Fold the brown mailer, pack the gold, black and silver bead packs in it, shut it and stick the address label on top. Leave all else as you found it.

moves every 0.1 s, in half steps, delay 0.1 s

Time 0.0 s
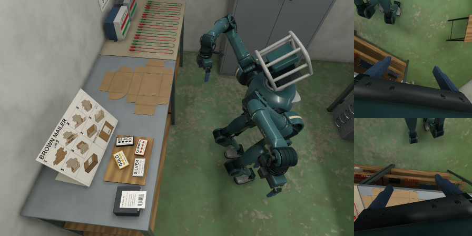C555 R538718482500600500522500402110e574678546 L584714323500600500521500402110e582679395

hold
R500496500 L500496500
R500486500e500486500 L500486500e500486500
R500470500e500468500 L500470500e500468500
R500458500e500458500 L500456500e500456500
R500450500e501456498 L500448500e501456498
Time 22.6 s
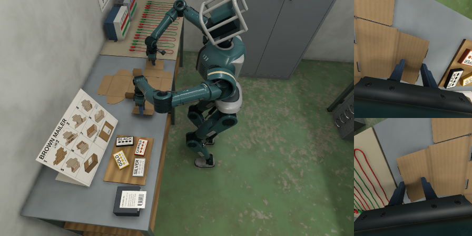C555 R459767569503596529489529405042e504684600 L446769453497596472490472405042e482688408

R497488465514498498500 L503484535484502501500
R496484459514500498500 L503482542486500502500
R495486456 L503486545493500500500
R496492459500498500500 L503492540
R497498470 L501498531
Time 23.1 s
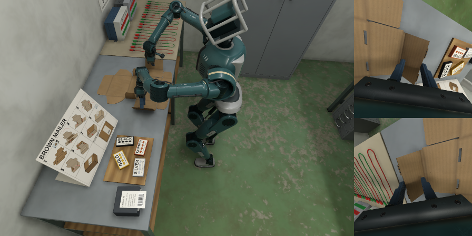C555 R458762561505591542490542410041e498681590 L447763461496590458491457410041e478686421

R497500480496500499500 L500500520
R499490492 L498490509504502501500
R504480501494500501500 L503480500507502500500
R531482509483500502500 L530482487516500499500
R562492507470500503500 L560494480530500497500
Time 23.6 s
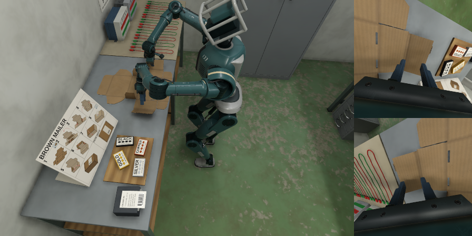C555 R458758558504592539490539409040e500679593 L448760464496592461490461409040e479684417

R576502495465500503500e562498580 L576504490535500497500
R575506481465500503500 L578508504535500497500e538508421
R569514469465500503500 L575514517535500497500e534510435
R561518463465500503500 L569520525535500494500
R544532465469500501500 L551532526532500494500
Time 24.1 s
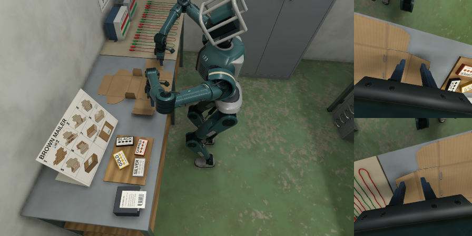C555 R478760554500600508489508401040e515682611 L468761464498600492489491401040e489687397

R526542469472500501500 L531540526528500496500
R510534480480500500500 L514534518520500497500
R504520491489500502500 L506522509511500498500
R500508497 L500510503
R501504498
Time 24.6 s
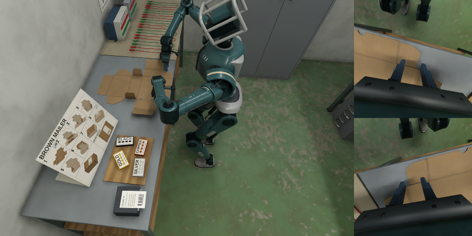C555 R482767548499599490489490401040e518688615 L474769468501599510489510401040e491693392

hold
hold
R499524502 L498524499
R500546503 L500546497
R500542500 L498542499
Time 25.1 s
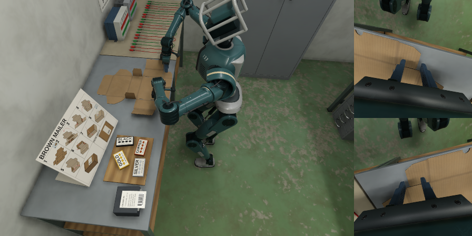C555 R482772549499599490489490401040e517690615 L474774468501599510489510401040e490695393

R501522498 L500522500
R500512497 L500512503
R500512497 L500512503
R499508492 L501508508
R498504486501500498500 L501506516
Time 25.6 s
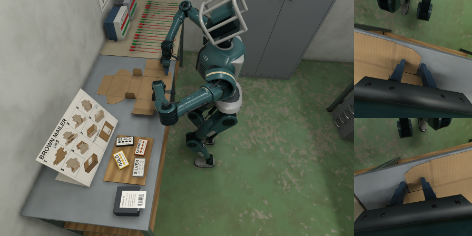C555 R482776548498599490489490401040e515692614 L474777468501600509489509401041e489697394

R497504480501500498500 L500506523500500500500
R496502479 L502506524500500500500
R496498482499500502500 L501502521
R498492483 L501496521
R499484482e498488496 L501486521
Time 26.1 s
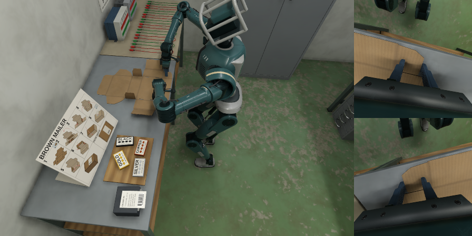C555 R482776546500600494488494401043e512691611 L474777470501600505490505401042e487697397

R499476479 L503478522
R498470476 L503470525
R497472478 L502472524
R500488497489498502500 L501488506e511492483
R503508520 L499508484511500498500e521504469
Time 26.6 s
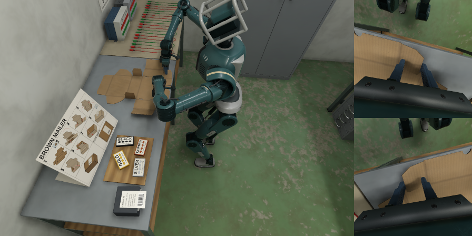C555 R482770546499600493489493401041e514688612 L474772471501600506489506401040e487694396

R503528522 L499526482e518514473
R501534506 L500534493506500499500
R498524483497500500500 L502524514504500501500
R496504469494500501500 L501504528504500501500
R497484475492500501500e497492498 L503486530508500499500
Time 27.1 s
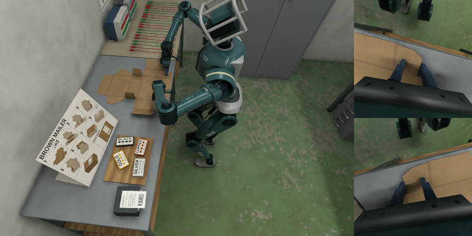C555 R482776546499600490489490401042e514692613 L474777470501600510489510401042e488697395

R497466475483500502500e511488506 L503468530517500498500
R495454466478500503500 L503454535524500498500
R497452458475498503500 L503452545526502499500
R496458449478498503507 L506458555521502499507
R493468450 L506468555514500498510
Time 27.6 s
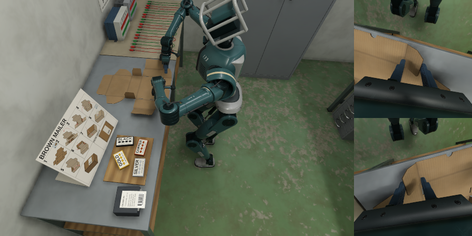C555 R482766540497597477489477403041e517689615 L475766477503597523489523403040e490694393

R494476442493500500500 L506476555
R494488435494500501500 L506486562504500501491
R495504434486500502500 L506504568513500500500
R493512437475500503500e481518485 L505516566524500498500e485522519
R494522448468500503500 L504524551532500497500e500536497
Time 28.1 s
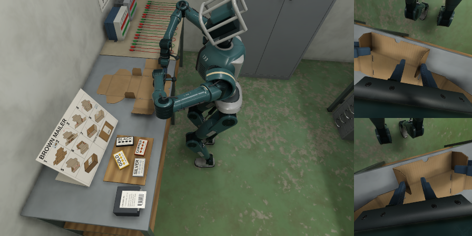C555 R480764523496594466490466406040e509690608 L477765493504594533490534406040e484696402

R495530464468500503500 L503530535532500497500e507544480
R499536479478500503500e506526512 L503536522524500498500e507540488
R501536486488500503500e499530502 L502536514513500500500
R500524493494500501500 L501526506
R499502502501500498500 L498502499500500500500
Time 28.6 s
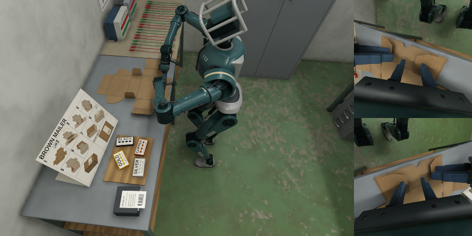C555 R479771517494587450491450414040e510698609 L477772499505587549491550414040e485703400

R501464521515500496500 L497466480486500502500
R503428542528500496500 L496428459470500503500
R505428549532500497500 L496426452468500503500
R506452548532500497500 L496452452470500503500
R503468545530500497500 L495470454470500503500
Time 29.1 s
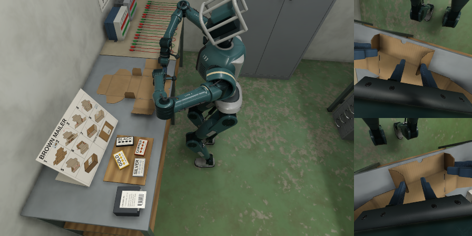C555 R480758527497595470490470405040e511687609 L476760490503595530490530405040e486692400

R503474542527500498500e503460490 L494472458473500502500
R504484528517500498500 L499482474482500501500
L500494490
hold
hold
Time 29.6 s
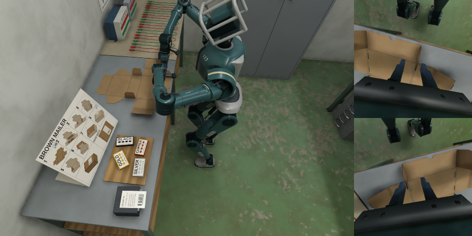C555 R481755533498598482489482402040e512682608 L476756484502599517489517402040e486687401

hold
hold
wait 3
R534500505507500500460 L467502527497500500460
R567504511514500498500 L435504556492500501500
R574518516516500499500 L422506569490500500500
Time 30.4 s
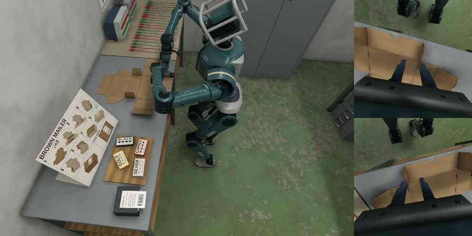C555 R488755533499599487489487401026e513681608 L469756490502599515489515402029e482688409

R562534514516500499500 L425510566492500501500
R532556507515500496500e473508477 L430528560490500503500e474510591
R506568502515500496500e460514467 L438550551490500503500
R497548500 L457574537490500503500
R497518500 L474588521492500501500
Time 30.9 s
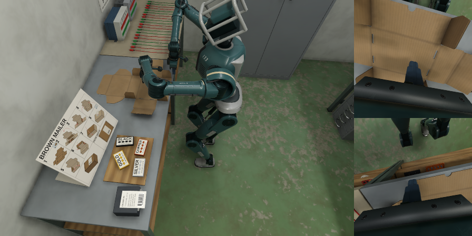C555 R495768536500600500489500401000e506683603 L452767504501600506489506401000e475693432

R494502501 L488574509
R489500502 L496554502499500502500
R487498500 L499538502
R486498502 L500532500
R480494503 L501534498
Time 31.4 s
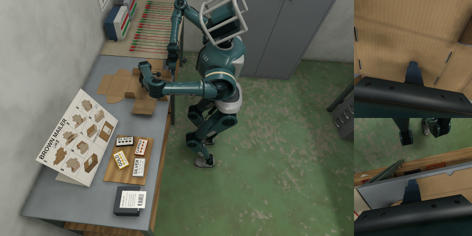C555 R493768536500600500489500401000e506683603 L451777506500600504489504401000e474699436

R470488503501500496500
R460476503500500493500
R453470502498500493500
R446472504498500493500 L503534500
R504510501502500501500 L496504502500500500510
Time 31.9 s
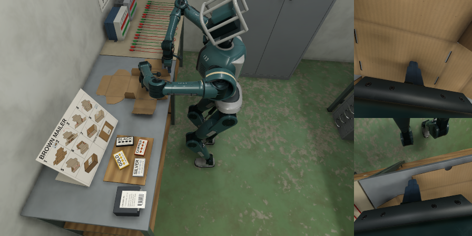C555 R486762536507600499489500401000e506682603 L450777506499600504490504401000e474699436

R521524499 L497504500500500500505
L498504499500500500500
R498496499499500502500
hold
hold
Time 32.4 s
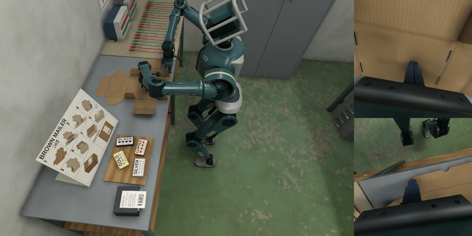C555 R488764536505600500489501401000e506683603 L450777506500600504490504401000e474699436

hold
R510510507499494504500 L500506500
R519518512498488509500 L500510500
R513514510 L500512500
R498506506 L500514500
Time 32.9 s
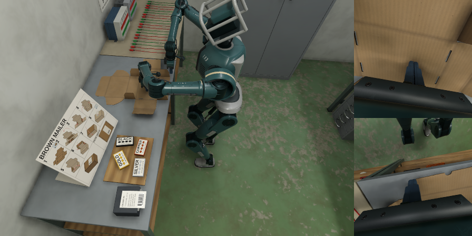C555 R491767538500600499495499400000e508684605 L450777506500600504490504401000e474699436

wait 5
R497500500
hold
hold
hold
R492502501 L500520500
R489502502 L500524500
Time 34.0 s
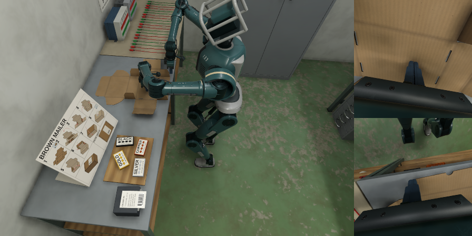C555 R490767538500600499495499400000e508684605 L450777506500600504490504401000e474699436

R492502501
R494502501
hold
hold
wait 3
R496502502
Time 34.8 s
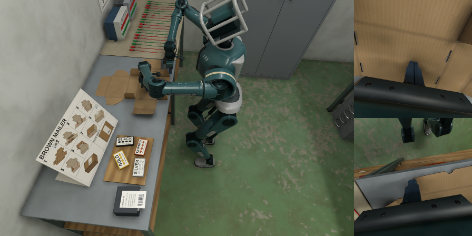C555 R489767538500600499495500400000e508684605 L450777506500600504490504401000e474699436

hold
hold
hold
R484494501
R470486500500500497500
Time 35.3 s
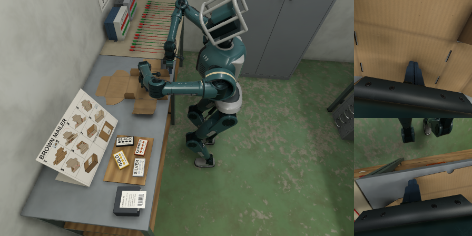C555 R488766538501600499495499400000e508684605 L450777506500600504490504401000e474699436

R459480501499498494500
R453476502500500493500 L503526500
R450476502500500493500e491488486
R446480502499500494500e489490484 L504526498
R444488500499500494500
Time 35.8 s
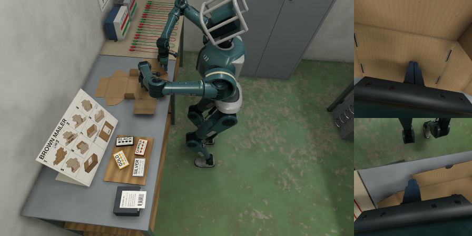C555 R479759538508600499495500400000e506682602 L450777506499600504490504401000e474699436

R446498502499500494500
R446506502499500494500
R446514502499500492500
R449524501499500492500
R456532502499500492500
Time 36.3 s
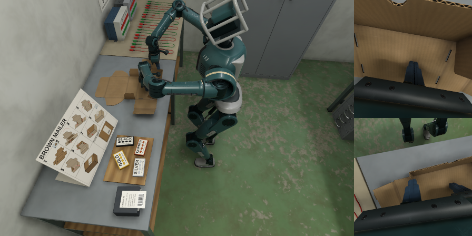C555 R466757539515599499495500400000e501684597 L450777506499600504490504401000e474699436

R474530501
hold
hold
hold
R496480502499498504500
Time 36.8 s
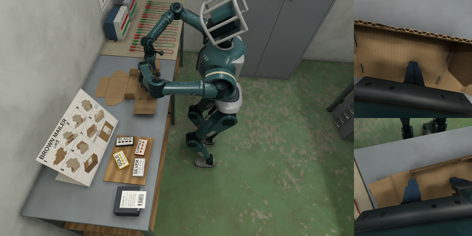C555 R462759539515599499495500400000e499685595 L450777506499600504490504401000e474699436

R483446502500498513500e515464506
R445442503500500520500 L504528498
R416466501500498520500
R399490504500498520500 L504530498
R397502507501498521500
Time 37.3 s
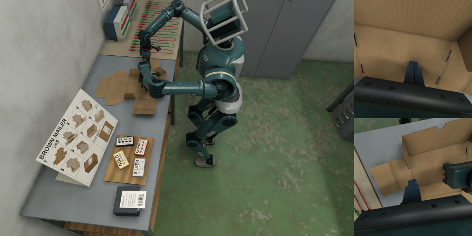C555 R447749539500600499497499400000e499681592 L450777506499600504490504401000e474699436

R395508506501498521500
R396512504501498521500e475518461
R396518504501498516500e470520447
R398522505
R406530504499500504500
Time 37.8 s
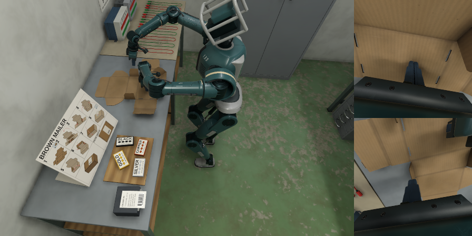C555 R420751541485599500498500400000e491687579 L450777506499600504490504401000e474699436

R416538504
R441558505
R470584503
R496574502502500501500
R513538500
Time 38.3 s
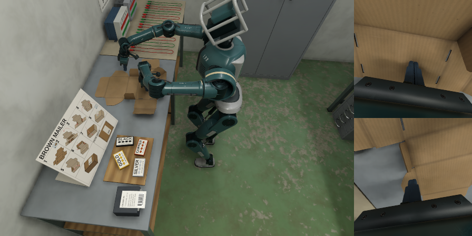C555 R409766542484599500498499400000e487701566 L450777506499600504490504401000e474699436

R521504499
R524492501500500503500
R527482501501500506500
R534476498500500507500
R544478495500500507500
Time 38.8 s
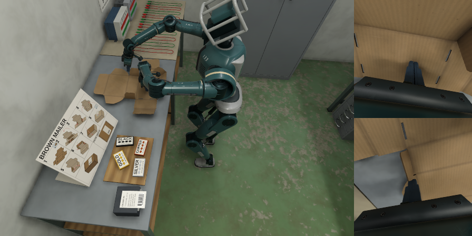C555 R415762541478598500498500400000e490693578 L450777506499600504490504401000e474699436

R546482495501500506500
R550488498499500504500
R551496499499500504500
R552506497501498506500
R552512497501498506500e521478529
